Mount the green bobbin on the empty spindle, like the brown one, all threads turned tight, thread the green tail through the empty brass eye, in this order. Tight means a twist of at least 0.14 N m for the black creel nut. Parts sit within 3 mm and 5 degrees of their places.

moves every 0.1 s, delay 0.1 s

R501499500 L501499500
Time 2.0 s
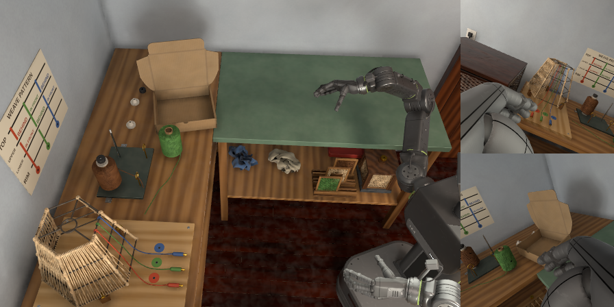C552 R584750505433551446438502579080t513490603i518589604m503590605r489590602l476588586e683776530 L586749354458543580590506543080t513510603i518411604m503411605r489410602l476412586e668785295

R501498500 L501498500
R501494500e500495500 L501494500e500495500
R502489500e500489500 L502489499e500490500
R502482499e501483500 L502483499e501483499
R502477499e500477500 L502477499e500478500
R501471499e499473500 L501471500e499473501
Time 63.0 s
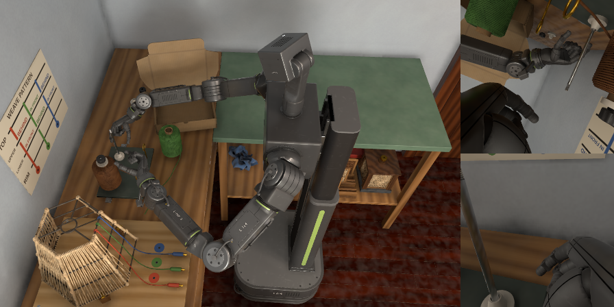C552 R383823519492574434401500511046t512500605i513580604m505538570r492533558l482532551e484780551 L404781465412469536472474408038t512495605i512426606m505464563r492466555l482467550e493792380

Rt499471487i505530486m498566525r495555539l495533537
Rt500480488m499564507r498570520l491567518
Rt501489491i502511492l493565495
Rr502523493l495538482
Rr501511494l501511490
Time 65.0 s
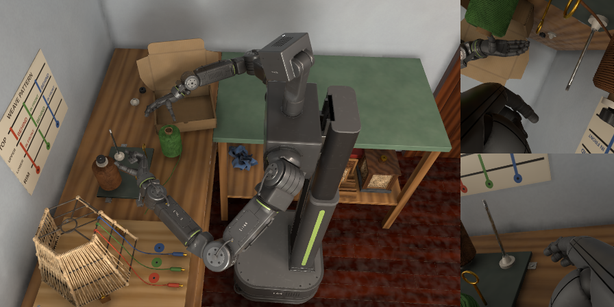C552 R430806537484560422402500520080t513478597i518601597m503603597r489604593l476600576e531775593 L404781465412469536471474408038t512495605i512426606m505464563r492466555l482467550e493792380

R540486493495501501500
R528490493496500501500t500499499
R516493495
hold
hold
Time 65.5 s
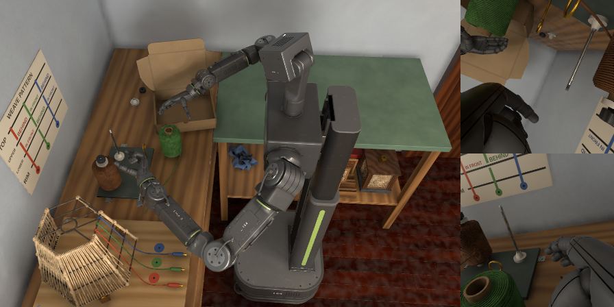C552 R442802535482556419402500521080t513476595i518603595m503604597r489604593l476600576e539766598 L404781465412469536472474408038t512495605i512426606m505464563r492466555l482467550e493792380

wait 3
R501500499
hold
R500500499
hold
hold
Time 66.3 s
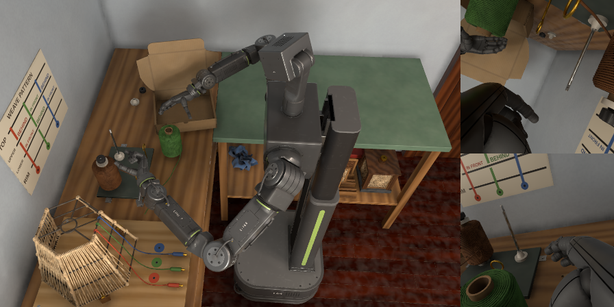C552 R442802535483556419402500521080t513476595i518603595m503604597r489604593l476600576e539766598 L404781465412469536472474408038t512495605i512426606m505464563r492466555l482467550e493792380

hold
R500501496
R499503491
R497507484
R495510479
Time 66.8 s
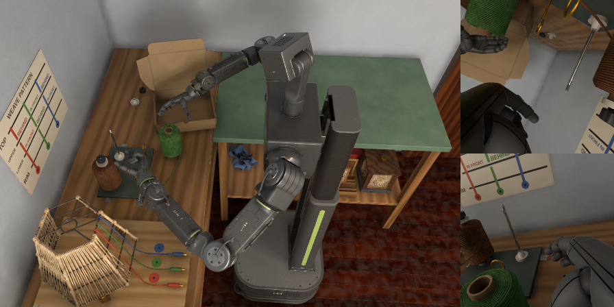C552 R441804533483556419402500521080t513476595i518603595m503604597r489604593l476600576e538768597 L404781465412469536472474408038t512495605i512426606m505464563r492466555l482467550e493792380

R493512475
R493512474
R494511475
R496510477500501500500
R497509479
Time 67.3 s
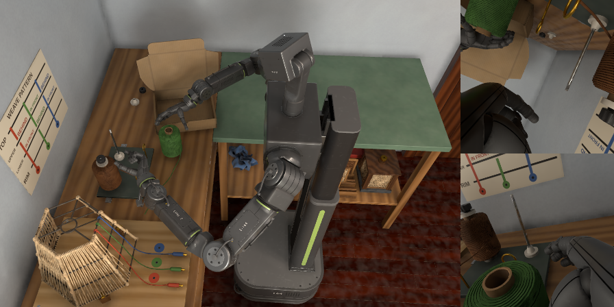C552 R438809523483556419402500521080t513476595i518603595m503604597r489604593l476600576e533780591 L404781465412469536472474408038t512495605i512426606m505464563r492466555l482467550e493792380

R497508481t500503501i500497502m500497502r500497502l500497503
R498506485t500505503i500494504m500494504r500495504l501495504
R499504489500500500500t500504503l500495504
Rt500501501i500495503m500495503r500495503l500496504
R500500497t500500501i500495503m500495503r500494503l500495504
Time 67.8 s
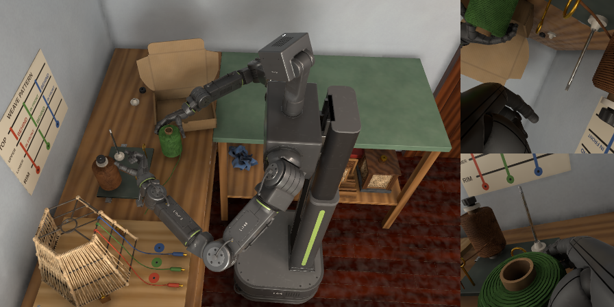C552 R437811517482556419402500521080t513480598i518597599m503598601r489599597l476595581e532786587 L404781465412469536472474408038t512495605i512426606m505464563r492466555l482467550e493792380

Rt500502501i500495503m500495503r500494503l500495504
Rt500504502i500495503m500495503r500495503l500495503
R501500499t500504502i500495503m500495503r500496502l500495503
Rt500504502i500495502m500495501r500496502
R501500498t500501500i500499500m500494501r500496501l500499501
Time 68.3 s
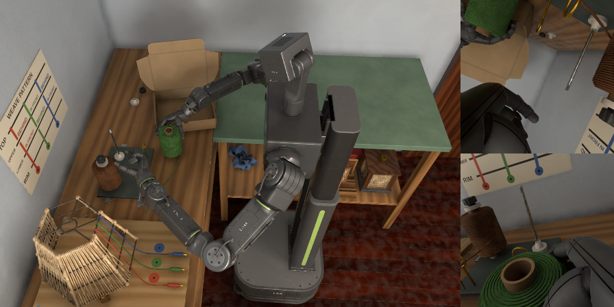C552 R437812517482556419402500521080t513483600i518591604m504590605r489591601l476587586e531786587 L404781465412469536472474408038t512495605i512426606m505464563r492466555l482467550e493792380

Rt500499499m500495500r500496501
Ri500502499m500494500r500494500
Rm500495500r500494500l500498501
R501499499t500505502i500499500m500499500r500497500l500497502
Rt500515505i500494502m500498501
